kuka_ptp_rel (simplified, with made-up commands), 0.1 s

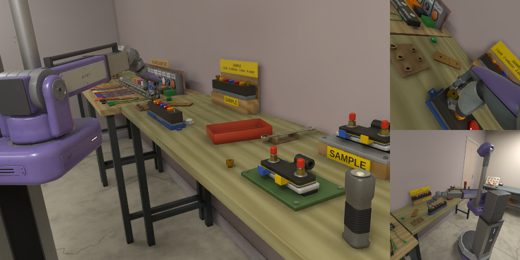R joints -85 93 166 -21 -62 38, 163 741 91, -1 -1 -100, 61 79 -1, 16, tips 14 33 121, 24 64 123, 6 63 122, -8 29 71, -16 31 62. Torso joints 668. Base. Camera 631 -792 387, -17 94 -29, 98 15 -8

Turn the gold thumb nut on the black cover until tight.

PTP_REL {A1 -1.12, A2 0.05, A3 18.1, A4 -3.21, A5 -6.97, A6 11.37}
GRIP(0.3)
SET_ring({ring_x 0.0, ring_y -0.3, ring_z -1.1})
